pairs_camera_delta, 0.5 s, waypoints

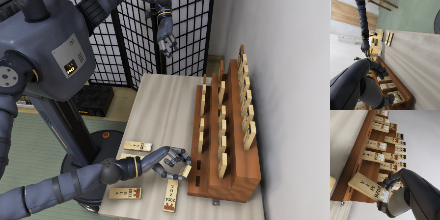R 58 187 703, 88 48 2, 44 -83 35, 30, tips 15 24 124, 23 69 125, 6 69 125, -10 42 56, -22 42 51. L 34 -259 998, 52 72 46, 45 -69 57, 44, tips 15 -17 124, 24 -76 125, 7 -76 125, -9 -40 66, -21 -39 59. Base. Camera 1585, -5 -65 -76

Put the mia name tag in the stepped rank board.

R: position x=+34 y=-13 z=-2 rotation rx=-15.3 ry=-1.1 rz=-15.7 grip=-15 thumb thumb_x=+2 thumb_y=+30 thumb_z=-11 index index_x=-2 index_y=-16 index_z=-4 middle middle_x=-1 middle_y=-15 middle_z=-6 ring ring_x=+0 ring_y=+0 ring_z=+0 little little_x=+1 little_y=-1 little_z=+1 | L: position x=+0 y=+0 z=+0 thumb thumb_x=+0 thumb_y=+0 thumb_z=+0 index index_x=+0 index_y=+0 index_z=+0 middle middle_x=+0 middle_y=+0 middle_z=+0 ring ring_x=+0 ring_y=+0 ring_z=-1 little little_x=+0 little_y=+0 little_z=+0 | base forward=+0 left=+0 turn_left=+0.0
